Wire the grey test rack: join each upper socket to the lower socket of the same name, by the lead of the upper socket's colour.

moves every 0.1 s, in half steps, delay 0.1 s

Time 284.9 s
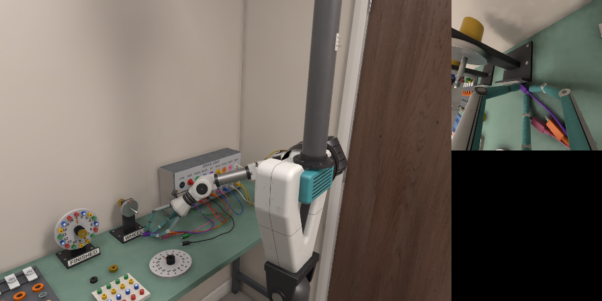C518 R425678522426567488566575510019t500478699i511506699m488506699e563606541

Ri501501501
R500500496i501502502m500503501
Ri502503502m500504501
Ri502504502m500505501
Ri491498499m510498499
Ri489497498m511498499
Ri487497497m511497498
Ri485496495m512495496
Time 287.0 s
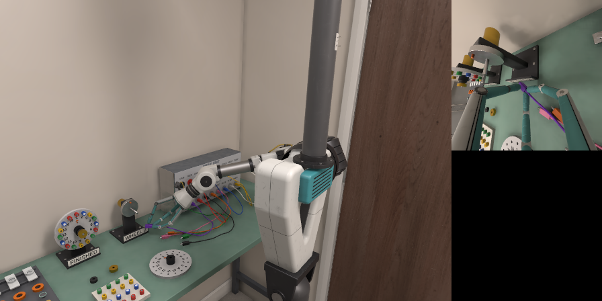C518 R430666521426567489566575510011t500478699i508502698m494502698e569599544

R605392531500524500500
R613408545500538500500
R623422559500550500500
R626436571500558500500e623444482
R629448579500560500500e615446474
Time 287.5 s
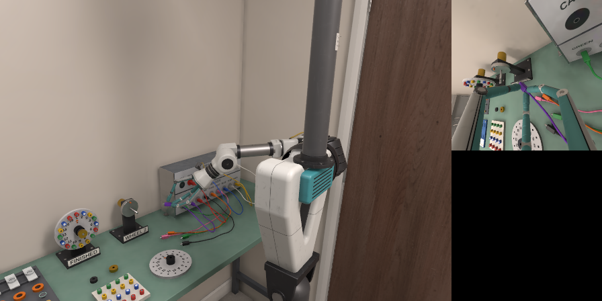C518 R453644531425566505566575495011t500478699i507502698m494502698e596585544

R627460587500562500500e611450469
R627468593500562500500
R623476596500562500500
R619482601503562499500
R609486607503562499500
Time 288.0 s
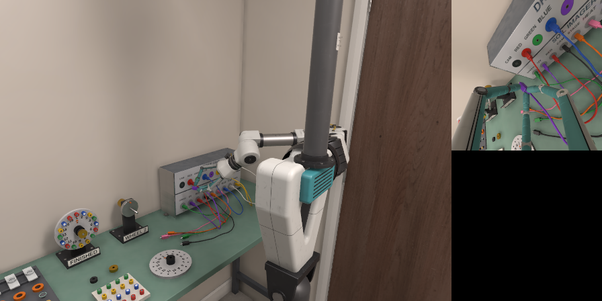C518 R479638551434566535558575468011t500478699i507502698m494502698e615577538

R600490614503560499500
R582498623500550500500
R561510627500536500500
R530518617500522500500
R504522597
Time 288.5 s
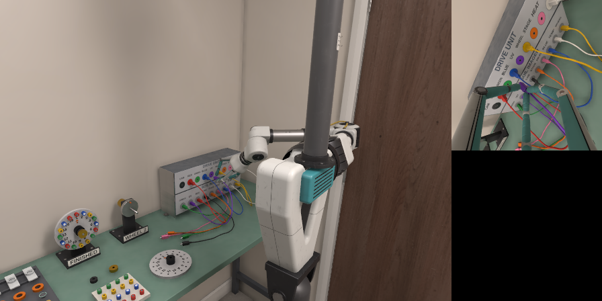C518 R496637574449566555545575451011t500478699i507502698m494502698e621574535

R486520568
R480516544503502499500
R485510524
hold
hold
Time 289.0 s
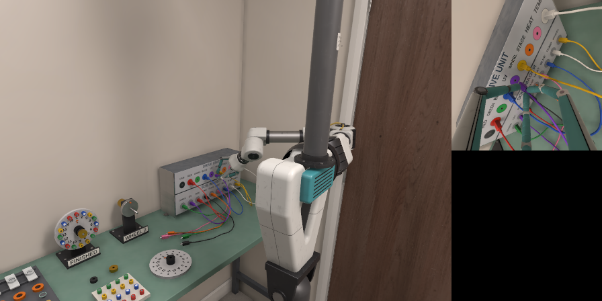C518 R495642589452566558543575450011t500478699i507502698m494502698e617577537

hold
hold
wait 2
R497498501505488504500
R497500505507480508500
R499500506507480508500
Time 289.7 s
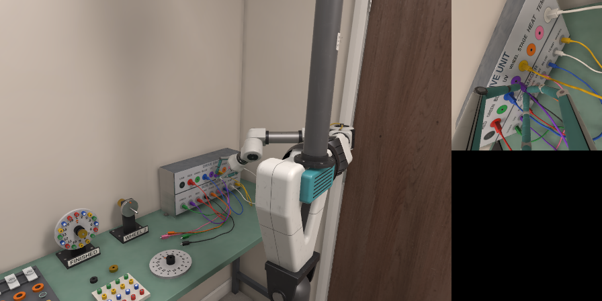C518 R494642590450565557543576452011t500478699i507502698m494502698e617577537

R498498504
R495496502
R493498501
R492496503
R492496503
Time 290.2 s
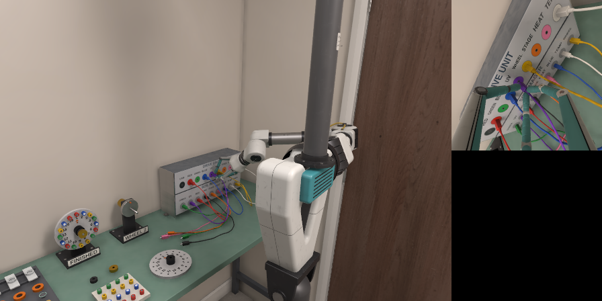C518 R493642591444562555544579457011t500478699i507502698m494502698e620576535

R490496507
R487496509
R483496512500500500500i494498499m505499499
R480494515i489495499m508496499
R479494517i486491497m511492497
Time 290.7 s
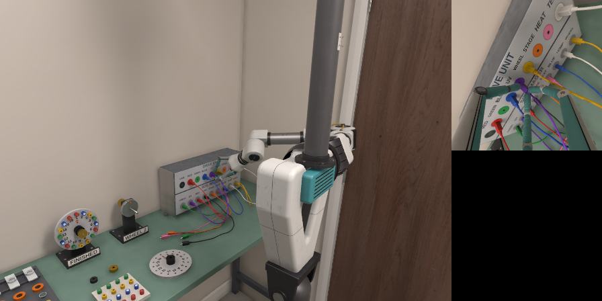C518 R492642592444562555545578456015t500478699i508507699m493507699e618577536

R480492515i486487496m515486494
R480488515i485479492m516480491
R479486517i487474490m514476490
hold
hold
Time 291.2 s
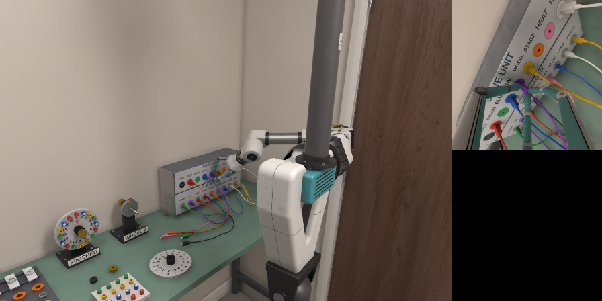C518 R491643593445564554546577455014t500478699i507506700m492505699e616578537

hold
Ri494499498m508500499
Ri488501497m513502498
Ri484501496m518502498
R487500509i479495494m519498497
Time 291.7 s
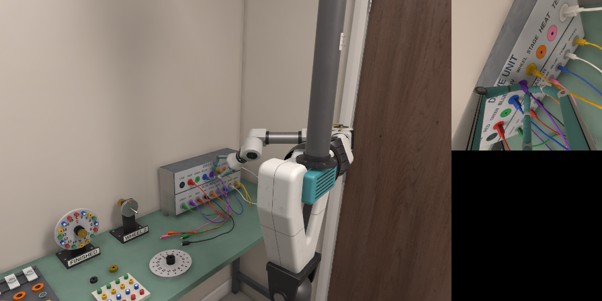C518 R490641594444563554545578456017t500478699i509508700m493508700e616578537

R492504503i479492493m518494495
R499504497i480488491m519488492
R503504493
R507502490
hold
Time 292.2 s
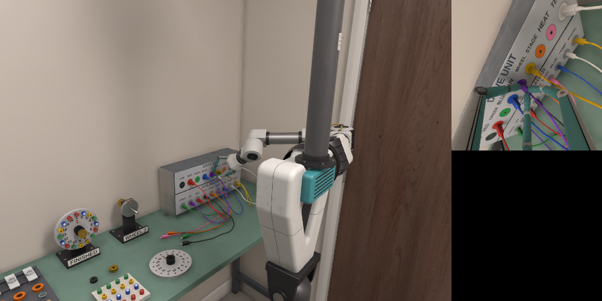C518 R491642593444562554545578456013t500478699i508504699m493504700e616578537

R503496493
hold
hold
Ri493500498m505500497
Ri488500497m509500495
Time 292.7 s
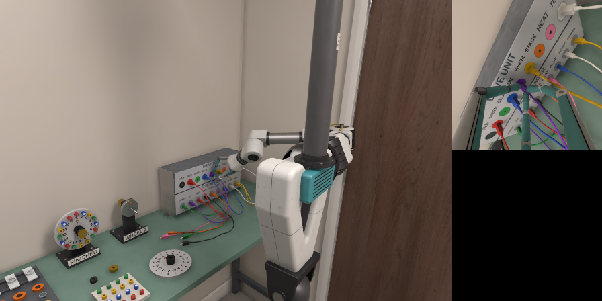C518 R491642593444562555544578457012t500478699i508502699m493502699e617577537

Ri484500496m512500494
Ri479500494m516500493
Ri493504497m504504496
Ri498505496m501505496
Ri505507497m498507497
Ri509506498m496506501
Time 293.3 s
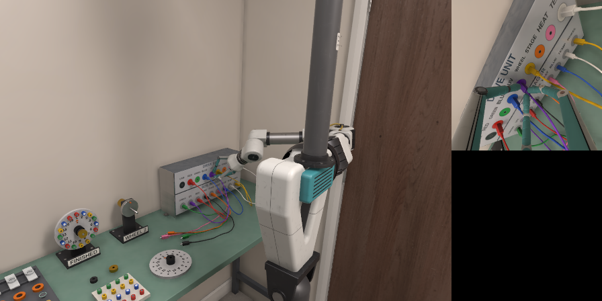C518 R491642593444562555544579457016t500478699i508506697m491506695e618577537

Ri512503501m494503505
Ri505498503m497498504
Ri498497503m501496502
Ri494497502
Rm502499500
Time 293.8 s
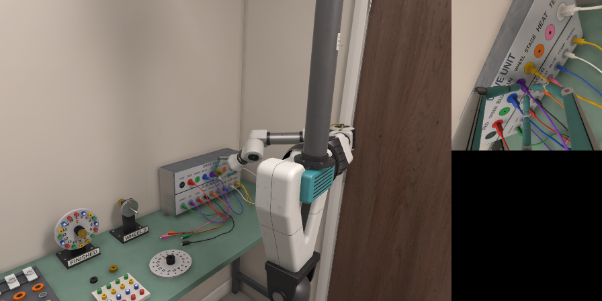C518 R491642593444562555544578457022t500478699i515507699m487507700e618577536

hold
Ri499500500
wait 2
R509488484
R519476469
R526462444500494500500
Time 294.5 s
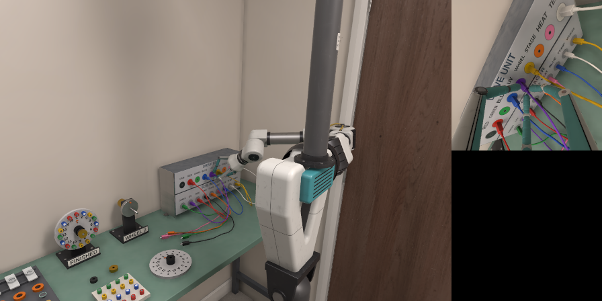C518 R492641592444562555544578457019t500478699i512506700m489506700e618577536

R524454419500484500500
R514458397499468497500
R498466380499452497500
R475478367497436497500
R455486358497426497500
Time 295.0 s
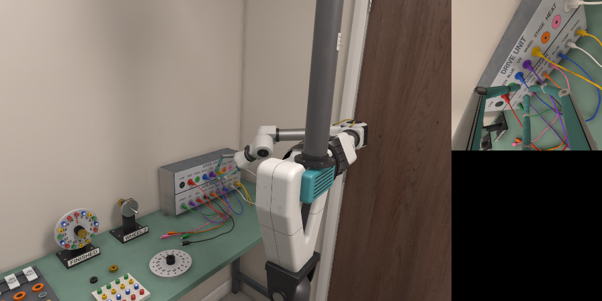C518 R493634571434563540554577468019t500478699i512506700m489506700e628571531

R436498356499420497500
R426508358498418499500
R420528362498416499500
R421548369498416499500e434548538
R427576381501416498500e415562540
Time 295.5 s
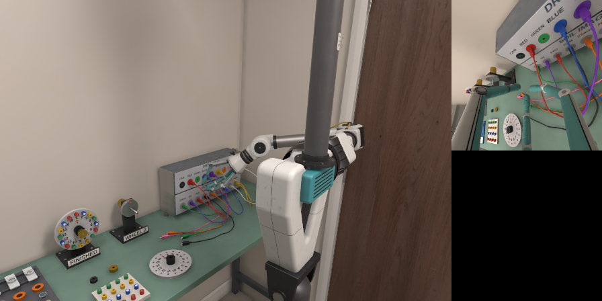C518 R481637544425566504566575497019t500478699i512506700m489506700e624574533

R434596399501418498500
R448614421501426498500
R462618443500438500500
R478612461502456501500
R488600474502474501500
